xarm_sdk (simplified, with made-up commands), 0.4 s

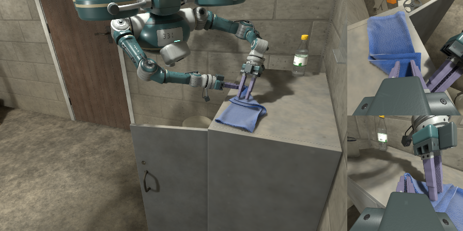R 309 274 945, 29 92 -26, 96 -28 8, 4. L 384 233 941, 25 -47 -85, -89 -46 0, 29. Camera 1237 -397 1435, -82 29 -49, 36 93 -7
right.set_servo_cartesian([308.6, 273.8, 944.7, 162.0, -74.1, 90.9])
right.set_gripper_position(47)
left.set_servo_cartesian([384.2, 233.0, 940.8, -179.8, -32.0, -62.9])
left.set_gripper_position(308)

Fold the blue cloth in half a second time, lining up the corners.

right.set_servo_cartesian([308.7, 273.8, 944.8, 162.1, -74.1, 90.7])
right.set_gripper_position(0)
left.set_servo_cartesian([383.6, 232.7, 937.6, -179.8, -31.9, -62.8])
left.set_gripper_position(276)
